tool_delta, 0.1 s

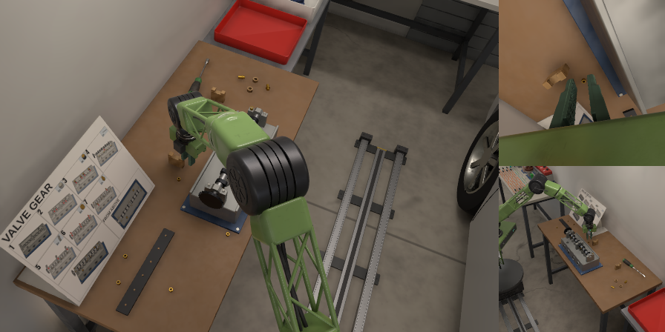R -74 1132 819, 0 100 1, 76 0 -66, 20. Base. Camera 1205, 9 81 58, 99 -11 0

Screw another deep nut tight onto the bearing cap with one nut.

R473497519499499478500
